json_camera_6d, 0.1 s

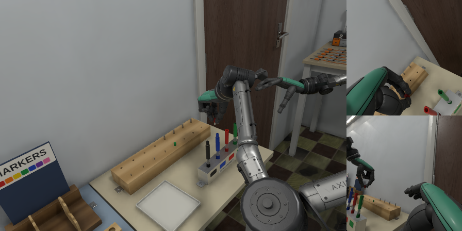R 371 -63 958, -73 69 1, -69 -73 -2, 96, tips 15 -12 123, 21 106 124, 4 106 125, -13 107 122, -28 104 102. L 138 9 819, 5 82 57, 46 49 -74, 3, tips 15 -37 124, 24 -54 125, 7 -55 125, -10 -40 65, -22 -39 58. Base. Camera 610, -10 -86 -51
{"right": {"position": [0.371, -0.063, 0.958], "rotation": [0.003, 0.023, -1.000, -0.688, -0.726, -0.018], "gripper": 0.096, "thumb": [0.015, -0.012, 0.123], "index": [0.021, 0.106, 0.124], "middle": [0.004, 0.106, 0.125], "ring": [-0.013, 0.107, 0.122], "little": [-0.028, 0.104, 0.102]}, "left": {"position": [0.138, 0.009, 0.819], "rotation": [0.885, -0.303, 0.353, 0.462, 0.486, -0.742], "gripper": 0.003, "thumb": [0.015, -0.037, 0.124], "index": [0.024, -0.054, 0.125], "middle": [0.007, -0.055, 0.125], "ring": [-0.010, -0.040, 0.065], "little": [-0.022, -0.039, 0.058]}, "base": [0.000, 0.000, 0.000]}

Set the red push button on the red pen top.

{"right": {"position": [0.371, -0.062, 0.958], "rotation": [0.002, 0.023, -1.000, -0.688, -0.725, -0.018], "gripper": 0.096, "thumb": [0.015, -0.012, 0.123], "index": [0.021, 0.106, 0.124], "middle": [0.004, 0.106, 0.125], "ring": [-0.013, 0.107, 0.122], "little": [-0.028, 0.104, 0.102]}, "left": {"position": [0.166, 0.011, 0.799], "rotation": [0.915, -0.275, 0.296, 0.399, 0.499, -0.770], "gripper": 0.002, "thumb": [0.015, -0.037, 0.124], "index": [0.024, -0.054, 0.125], "middle": [0.006, -0.055, 0.124], "ring": [-0.010, -0.040, 0.065], "little": [-0.021, -0.039, 0.058]}, "base": [0.000, 0.000, 0.000]}
